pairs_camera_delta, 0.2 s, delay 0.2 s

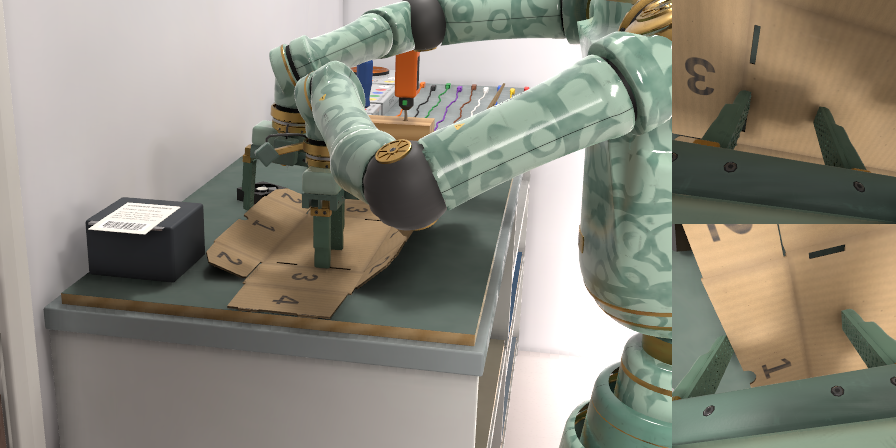R -72 -25 1457, -10 94 34, 97 17 -19, 108. L -9 35 1330, -1 95 31, 23 -30 92, 64. Base. Camera 478, 1 -95 -31

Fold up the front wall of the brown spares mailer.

R: position x=-10 y=-1 z=+0 rotation rx=-0.8 ry=+0.4 rz=-2.6 grip=-3 | L: position x=-1 y=+10 z=+2 rotation rx=-0.2 ry=-0.5 rz=-0.2 grip=+1 | base forward=+0 left=+0 turn_left=+0.0
